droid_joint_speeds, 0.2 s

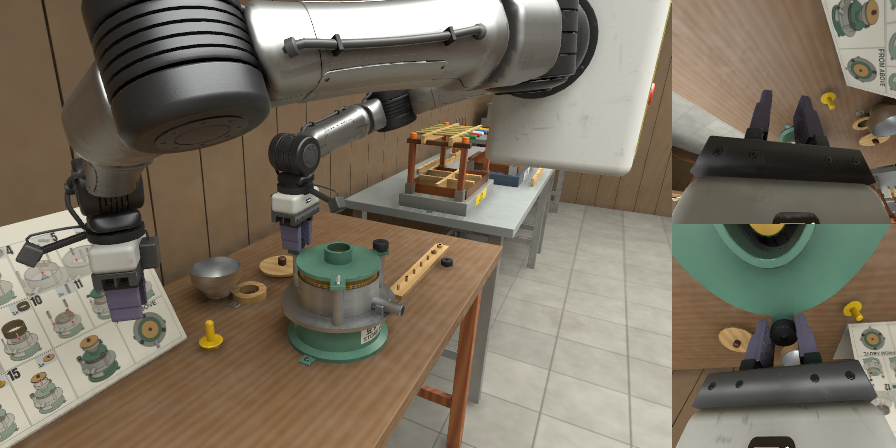R joints 72 -4 -99 81 74 -80 82, 431 143 178, 0 0 -100, -12 99 0, 29. L joints 83 71 -109 95 85 -64 71, 465 484 189, 0 0 -100, 73 -69 0, 30. Torso joints 435. Base. Camera -71 789 505, 50 -79 -34, -84 -54 1

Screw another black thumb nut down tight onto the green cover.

[-0.11, 0.02, 0.15, 0.03, -0.16, -0.13, 2.06, 1.00, 0.01, 0.01, 0.00, 0.01, 0.00, -0.01, 0.00, 0.69, -0.005, 0.000, 0.000, 0.00]
